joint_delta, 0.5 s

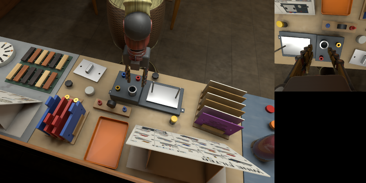R joints -14 20 27 92 0 41 9, 588 139 186, 0 0 -100, 9 -100 0, 50. Torso joints 285. Base. Camera 983 227 785, -49 -10 -87, -23 97 2

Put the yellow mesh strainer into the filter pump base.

R398655468341505530578500 B500500500
